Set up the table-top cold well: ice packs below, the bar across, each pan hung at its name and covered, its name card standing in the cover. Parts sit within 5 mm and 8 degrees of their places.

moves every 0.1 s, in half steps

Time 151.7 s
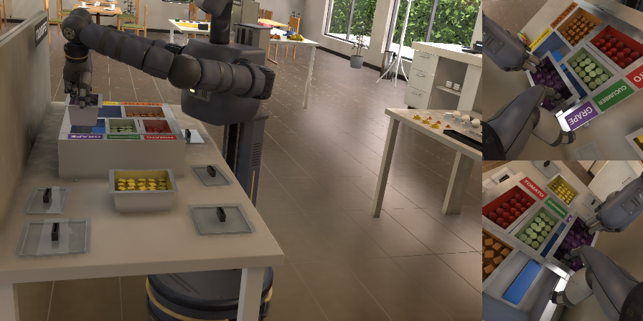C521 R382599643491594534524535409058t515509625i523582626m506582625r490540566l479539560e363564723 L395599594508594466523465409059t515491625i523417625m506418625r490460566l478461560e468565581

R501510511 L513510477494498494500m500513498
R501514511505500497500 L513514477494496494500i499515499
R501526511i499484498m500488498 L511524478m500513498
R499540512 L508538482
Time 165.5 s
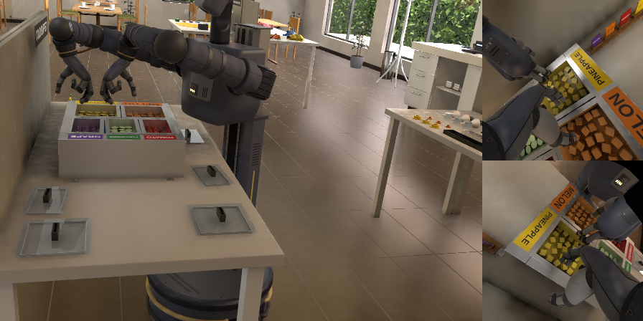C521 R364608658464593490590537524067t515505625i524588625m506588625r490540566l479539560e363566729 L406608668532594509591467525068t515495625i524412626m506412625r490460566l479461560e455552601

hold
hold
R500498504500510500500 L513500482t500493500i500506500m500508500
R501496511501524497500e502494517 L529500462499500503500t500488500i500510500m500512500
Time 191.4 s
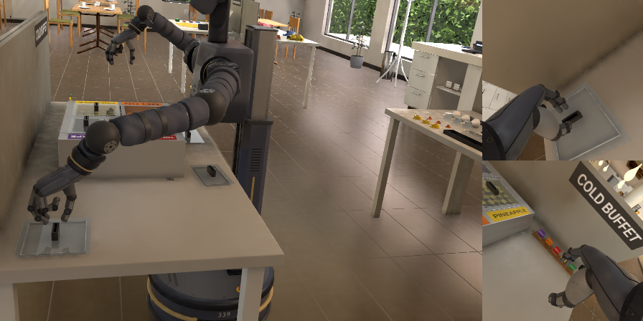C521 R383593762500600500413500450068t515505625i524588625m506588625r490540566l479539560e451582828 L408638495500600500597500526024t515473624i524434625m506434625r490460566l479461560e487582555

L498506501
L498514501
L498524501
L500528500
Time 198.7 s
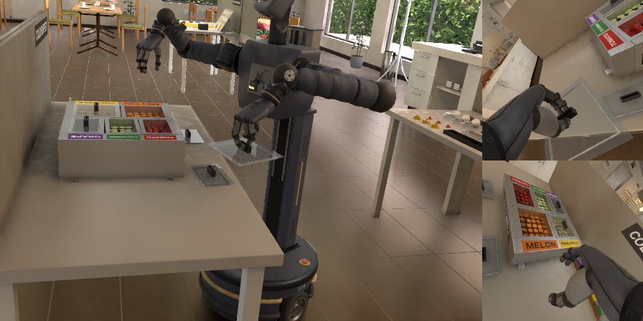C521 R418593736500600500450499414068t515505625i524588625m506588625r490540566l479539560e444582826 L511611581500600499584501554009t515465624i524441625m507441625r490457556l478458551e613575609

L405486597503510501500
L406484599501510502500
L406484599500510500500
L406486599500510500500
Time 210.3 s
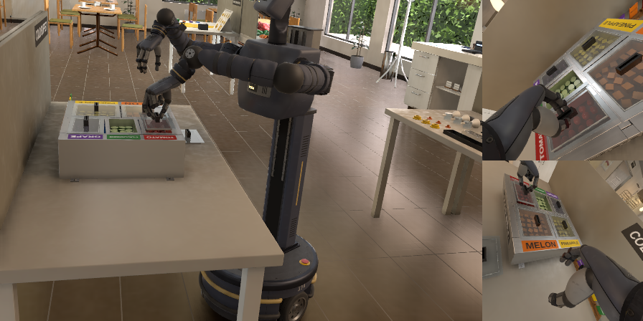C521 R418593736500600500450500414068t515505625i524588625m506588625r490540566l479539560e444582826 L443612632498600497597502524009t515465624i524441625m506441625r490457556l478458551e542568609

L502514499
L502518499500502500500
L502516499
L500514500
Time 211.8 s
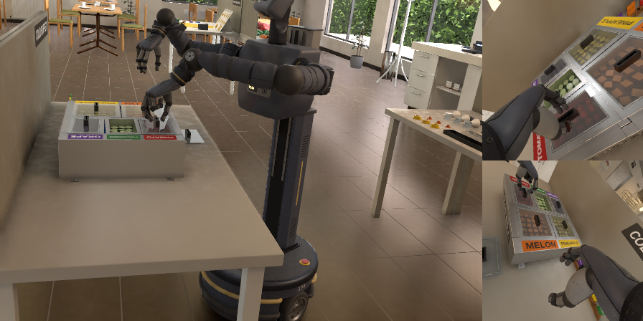C521 R418593736500600500450500414068t515505625i524588625m506588625r490540566l479539560e444582826 L443612632498600497597503523023t515472624i524435625m506434625r490459558l478460554e542569608

L510444531r500501503l501501505e499458507
L517444566500498500500r500499505l501501504e491462512
L525464600e481472515
L531492620502498499500r500499503l500501502e470478521
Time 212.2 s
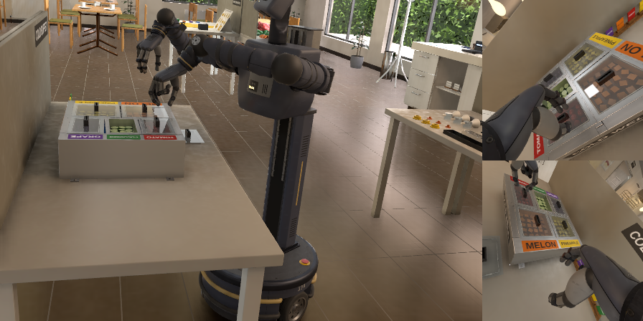C521 R418593736500600500450500414068t515505625i524588625m506588625r490540566l479539560e444582826 L447603648498600497597503524023t515472624i524434625m506434625r490459564l479461558e540561611

L533510628504498498500r500500502e460482526
L533520628503498496500l500500501e450484534
L533524628502498499500r500501501
L532532626502498499500r500501501
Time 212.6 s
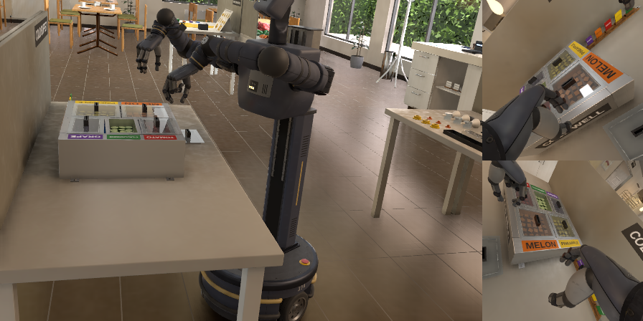C521 R418593736500600500450500414068t515505625i524588625m506588625r490540566l479539560e444582826 L454608676499600498597502526023t515472624i524434625m506434625r490459565l478461559e531558617

L532542622504498498500
L530554615504496498500e431508558
L526572604e432522559
L521586586e435568553
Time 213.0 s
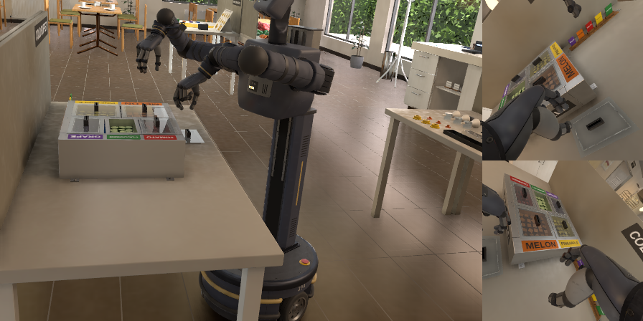C521 R418593736500600500450500414068t515505625i524588625m506588625r490540566l479539560e444582826 L461621699500600499596501527023t515472624i524434625m506434625r490460566l478461560e516561630

L514590556e454606532
L509584529502500499500e475614516
L505564509e493596508
L502542504e503574501
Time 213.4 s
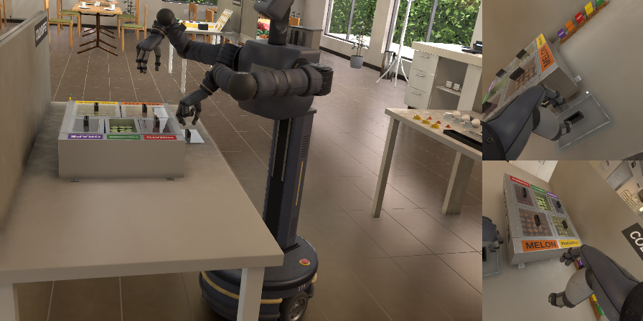C521 R418593736500600500450500414068t515505625i524588625m506588625r490540566l479539560e444583826 L462637705500600500596500528023t515472624i524434625m506434625r490460566l478461560e509582634

L500520500
hold
hold
hold
hold
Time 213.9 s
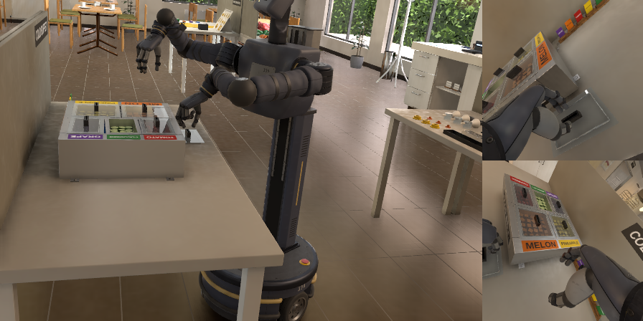C521 R418593736500600500450500414068t515505625i524588625m506588625r490540566l479539560e444582826 L462638705500600500596500528023t515472624i524434625m506434625r490460566l478461560e510587634

L500506500e501514502
L499514498e504530500
L499522498500498500500e505540502
L499526498e508548502
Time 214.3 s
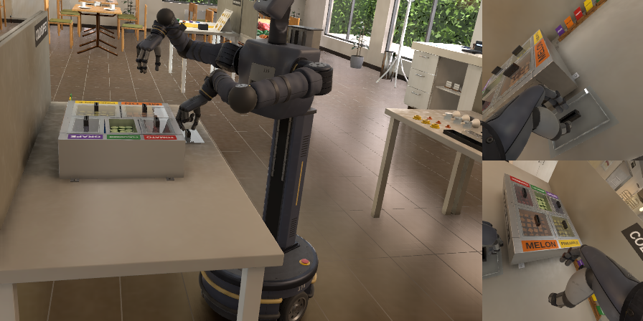C521 R418593736500600500450500414068t515505625i524588625m506588625r490540566l479539560e444582826 L462642705500600500596500528023t515472624i524434625m506434625r490460566l478461560e511592635

L500524500e509548504
L500518500e508536502
L500510500
hold
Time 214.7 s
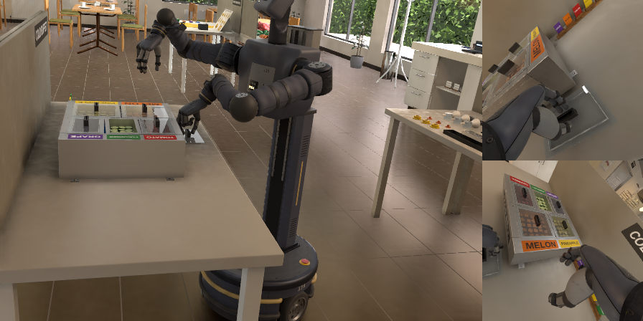C521 R418593736500600500450500414068t515505625i524588625m506588625r490540566l479539560e444582826 L462645705500600500596500528023t515472624i524434625m506434625r490460566l478461560e512600635

hold
hold
L500502500t500495500i500505500m500505500e503510501
Le504516503
Lt500495500i500505500m500506500
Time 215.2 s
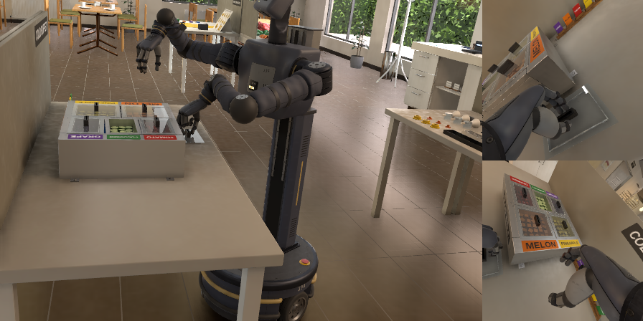C521 R418593736500600500450500414068t515505625i524588625m506588625r490540566l479539560e444582826 L462645705500600500596500528017t515469624i524438625m506437626r490460566l478461560e512601635

Lt500495500i500505500m500506500
Lt500495500i500505500m500506500
Lt500501500m500501500
Lt501493498i499503499m500503498r500500499
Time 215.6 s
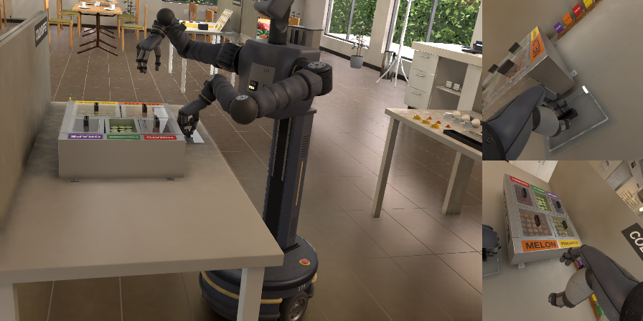C521 R418593736500600500450500414068t515505625i524588625m506588625r490540566l479539560e444582826 L462645705500600500596500528011t515468625i525442626m506441626r490460566l478461560e512602635

L503498501t502485495i498505498m499506497r500500497l501500497
L503480501t502480493i498507497m499508496
L500454500r500500497
L498420496i498509497m500509496r500500497l501500497e487438493
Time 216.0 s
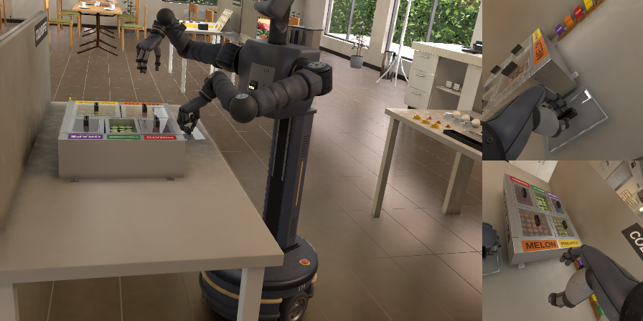C521 R418593736500600500450500414068t515505625i524588625m506588625r490540566l479539560e444582826 L462641705500600500596500528009t515465624i524441626m506442626r490460563l479461557e512600635

L499392489r500500497e488376482
Re501500502 L497378477r500500497e505336475
L496378459r500500497l500500498e531336465
L492394430501500502500e555388454
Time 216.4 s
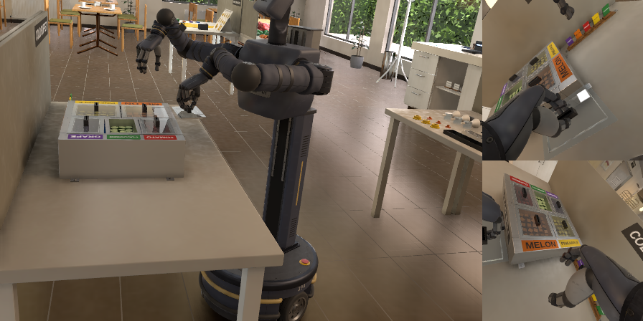C521 R418594736500600500450500414068t515505625i524588625m506588625r490540566l479539560e444582826 L461617700500600500596500528009t515465624i523441626m506442625r491460559l479461554e513570631

L485418406e568446441
L479450384t501483494r499499498l500499499
L469472376
L456486376498500501500
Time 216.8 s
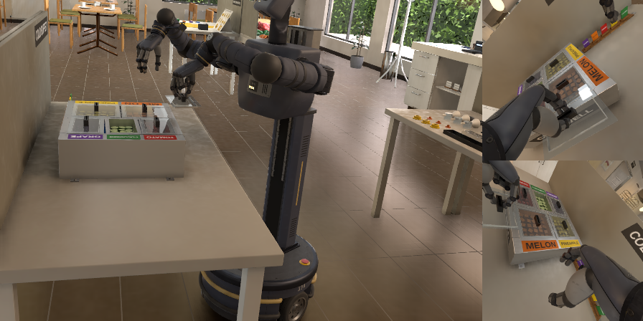C521 R418593736500600500450500414068t515505625i524588625m506588625r490540566l479539560e444582826 L456604677499600500596501528009t515465624i523441626m506442625r490460557l479460552e527564618

L443488381r500498499l500499499
L431488389e521510484
L424488393e505502497
L417488397499500503500e488506507
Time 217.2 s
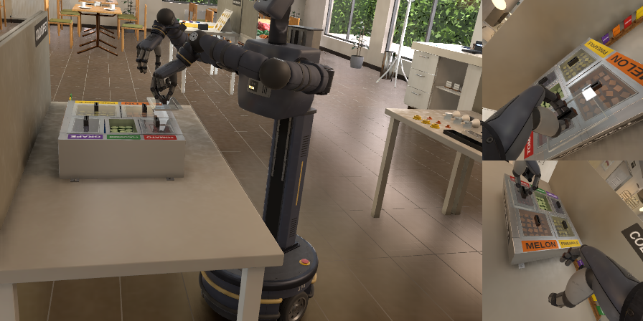C521 R418593736500600500450500414068t515505625i524588625m506588625r490540566l479539560e444582826 L442602653499600500596501528009t515465624i523441626m506442625r490458556l478459551e532566614

L413490402e475506516
L411498407
L414508412
L429524427
